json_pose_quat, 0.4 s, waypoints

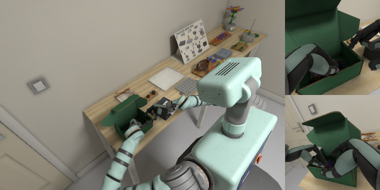R 434 46 961, -1 90 -44, 100 2 1, 28, tips 13 11 104, 13 67 105, 6 36 63. L 458 98 919, 1 -59 -81, -100 -1 0, 0, tips 10 -33 105, 14 -43 105, 6 -37 60. Base. Camera 15 403 1698, 56 -43 -71, -67 -74 -8
{"right": {"position": [0.434, 0.046, 0.961], "rotation": [0.375, -0.594, -0.606, -0.373], "gripper": 0.028, "thumb": [0.013, 0.011, 0.104], "index": [0.013, 0.067, 0.105], "middle": [0.006, 0.036, 0.063]}, "left": {"position": [0.458, 0.098, 0.919], "rotation": [0.216, 0.675, -0.670, 0.219], "gripper": 0.000, "thumb": [0.010, -0.033, 0.105], "index": [0.014, -0.043, 0.105], "middle": [0.006, -0.037, 0.060]}, "base": [0.000, 0.000, 0.000]}

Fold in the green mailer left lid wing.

{"right": {"position": [0.440, 0.076, 0.949], "rotation": [0.322, -0.622, -0.639, -0.318], "gripper": 0.019, "thumb": [0.013, 0.018, 0.104], "index": [0.013, 0.060, 0.105]}, "left": {"position": [0.478, 0.188, 0.939], "rotation": [0.264, 0.655, -0.653, 0.274], "gripper": 0.032, "thumb": [0.013, -0.006, 0.105], "index": [0.013, -0.071, 0.106], "middle": [0.006, -0.037, 0.062]}}
